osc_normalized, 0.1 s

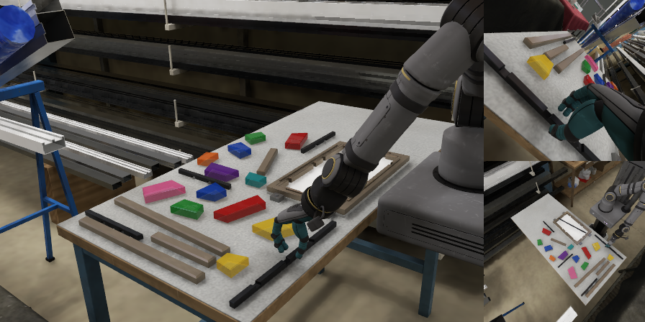R 305 283 26, 0 -1 -100, 100 -1 0, 26, tips 13 20 104, 18 58 105, 4 58 105. Base. Camera -170 966 575, 60 -70 -39, -77 -64 -4

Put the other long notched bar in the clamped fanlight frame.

[0.003, 0.000, -0.014, 0.000, 0.000, 0.000, 0.52, 0.000, 0.008, 0.000, 0.000, -0.010, 0.000, 0.000, -0.009, 0.000, 0.000, 0.000, 0.000]
